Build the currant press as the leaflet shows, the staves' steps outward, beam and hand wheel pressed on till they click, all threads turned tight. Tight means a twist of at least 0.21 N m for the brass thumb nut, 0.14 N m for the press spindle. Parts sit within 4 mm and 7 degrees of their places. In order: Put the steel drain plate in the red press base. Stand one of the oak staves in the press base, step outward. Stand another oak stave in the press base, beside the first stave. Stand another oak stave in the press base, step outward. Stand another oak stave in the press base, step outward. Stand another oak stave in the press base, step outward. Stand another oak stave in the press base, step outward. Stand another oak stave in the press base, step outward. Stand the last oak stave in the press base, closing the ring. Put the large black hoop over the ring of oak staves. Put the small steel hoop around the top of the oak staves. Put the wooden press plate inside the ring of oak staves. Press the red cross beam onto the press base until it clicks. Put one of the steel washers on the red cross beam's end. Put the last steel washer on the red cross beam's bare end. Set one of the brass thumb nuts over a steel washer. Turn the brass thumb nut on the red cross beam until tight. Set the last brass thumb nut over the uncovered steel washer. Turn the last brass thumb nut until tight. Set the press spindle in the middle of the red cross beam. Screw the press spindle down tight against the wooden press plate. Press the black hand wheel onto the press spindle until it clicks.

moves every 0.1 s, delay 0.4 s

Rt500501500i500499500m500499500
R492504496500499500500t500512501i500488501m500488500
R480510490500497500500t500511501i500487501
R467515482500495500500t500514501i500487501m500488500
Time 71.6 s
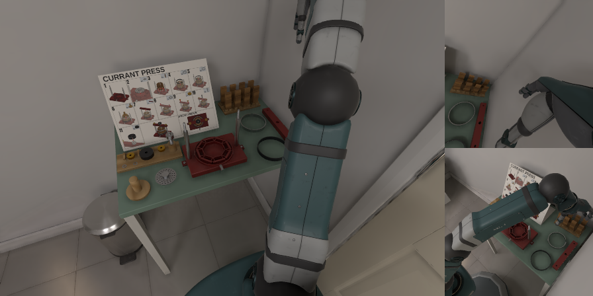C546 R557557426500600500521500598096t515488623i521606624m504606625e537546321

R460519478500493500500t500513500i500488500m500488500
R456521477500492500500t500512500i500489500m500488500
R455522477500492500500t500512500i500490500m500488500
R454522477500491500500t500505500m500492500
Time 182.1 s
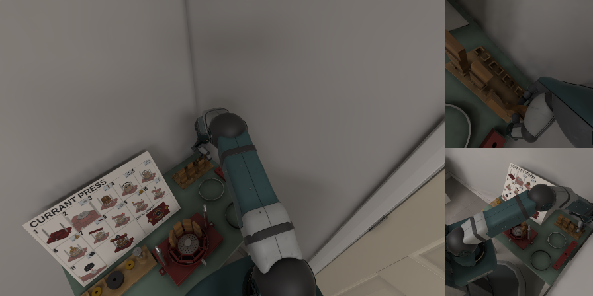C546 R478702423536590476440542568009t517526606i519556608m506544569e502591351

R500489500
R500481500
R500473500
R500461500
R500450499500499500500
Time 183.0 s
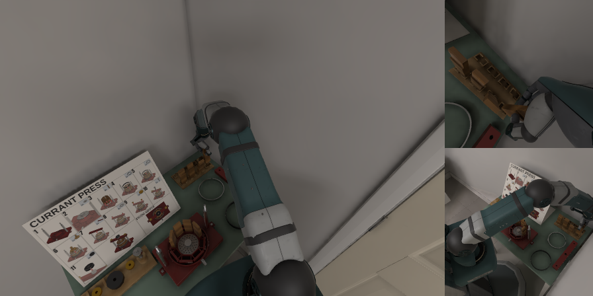C546 R478691423536590477440542568009t518526606i519555607m506544566e502583348

R485486449497489498500
R484495445497488498500
R485500443497488498500
R487501443497488497500
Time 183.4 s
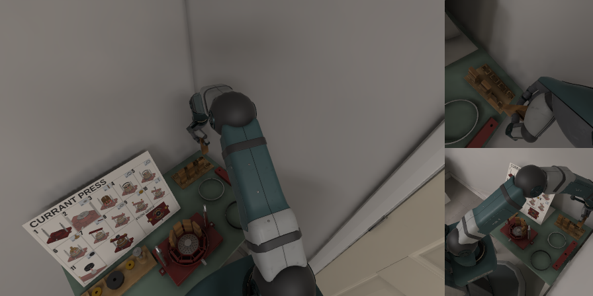C546 R476670417538590478437543564009t518526606i519555607m506544566e503568339

R490501443496487497500
R492500442497487497500
R496500441497488498500
R500500442497488498500
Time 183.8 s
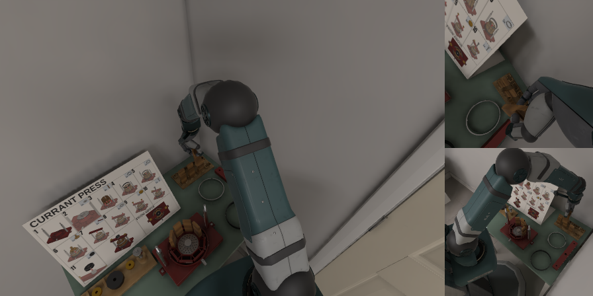C546 R471666395544588482428547552009t518526606i519555607m506544566e501555327

R504501442497487497500
R506501442497487497500
R509501442497487497500
R511502443497487497500
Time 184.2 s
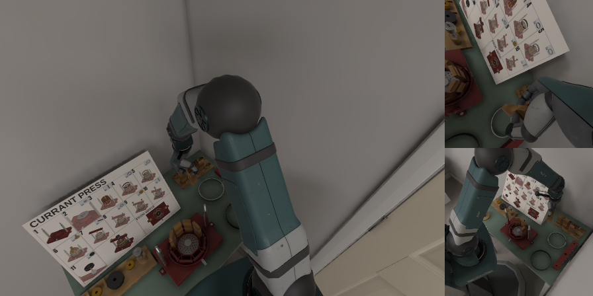C546 R468666371550586488422551536009t518526606i519555607m506544566e501547315

R511509444497486497500
R510519449498486498500
R507534464498490498500
R503546479499494499500
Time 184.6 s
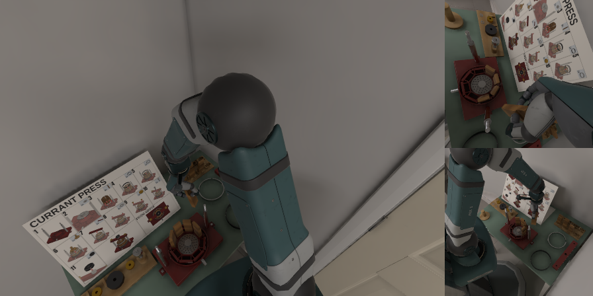C546 R471666347555584495418555518009t518526606i519555607m506544566e503540303

R501547491
R500539497
R500525499
R500514500
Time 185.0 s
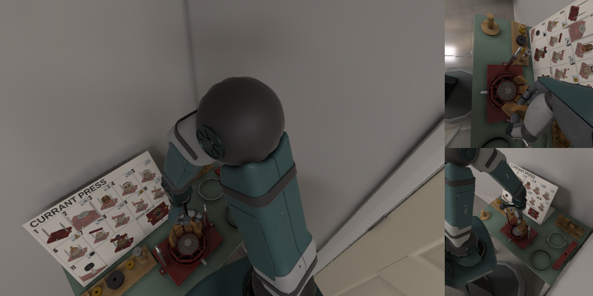C546 R475674327557582503418557502009t518526606i519555607m506544566e501539298

R500506500500500500500
hold
hold
hold
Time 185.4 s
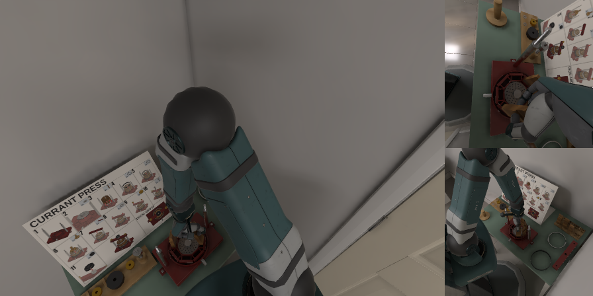C546 R475690325558581504418558500009t518526606i519555607m506544566e490547307

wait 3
R500504498501495501500
R500508497502490502500
R500507498502492501500
R500504500
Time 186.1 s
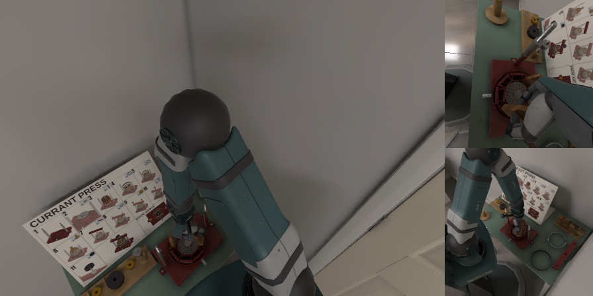C546 R475692325558581504418558500009t518526606i519555607m506544566e489548308

R499503501
R498503501500500500500
R497502501
R498502501
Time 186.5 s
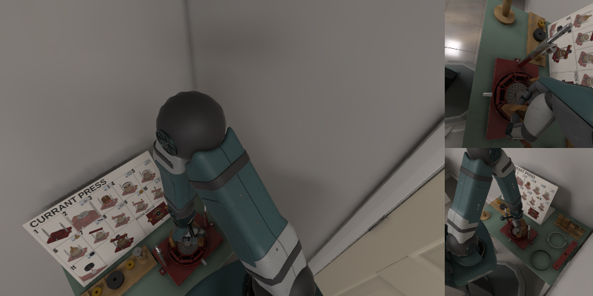C546 R475694324556582511418557493009t518526606i519555607m506544566e487550309

R500504500
R503505499501500501500t498502499i500499500
R505506498504500504500
R507505499507501508500
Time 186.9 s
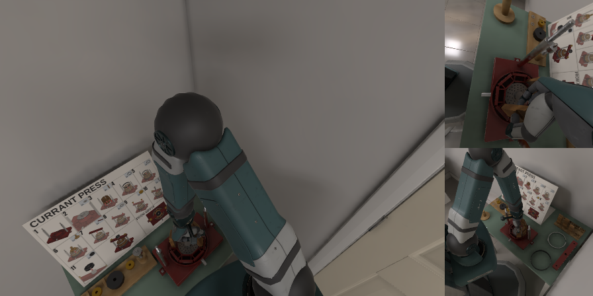C546 R474696325556582511418557493009t518526606i519555607m506544566e486551309

R509503499508501509500
R508502499508501509500
R506501499505500506500
R503500500502500502500
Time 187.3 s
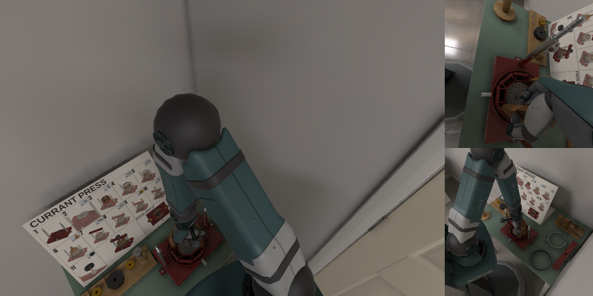C546 R476698324553584514416554495009t517526606i519555608m506544566e485552310

hold
hold
hold
Rt500501499i500499499
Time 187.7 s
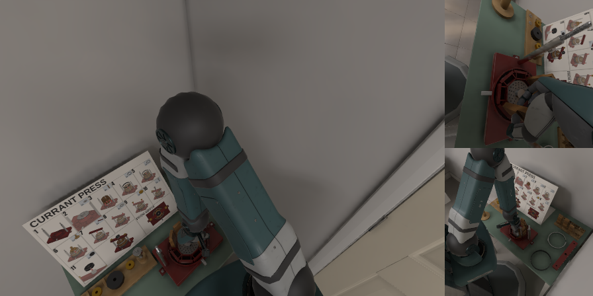C546 R478698324544587521411545501009t516526607i518556608m506544566e486551311

Rt501500500i500499500
Rt500498500i500502500
Rt499495500i499504500
Rt499490501i498517500m500500502
Rt498491501m500499505
Rt500497500m500500506
Rt501503499m500500505
